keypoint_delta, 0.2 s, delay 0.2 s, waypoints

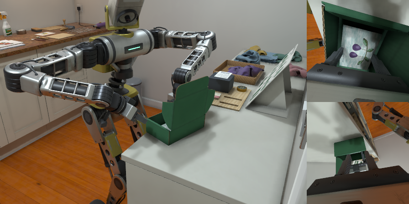R -49 495 894, 55 67 50, -67 0 74, 41. L 116 566 991, 0 100 0, 66 0 -75, 85. Base. Camera 597, 0 43 90, 100 -1 0

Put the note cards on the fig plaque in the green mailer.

R500500500500500500500500500 L496460512504498497503502497 B500500500
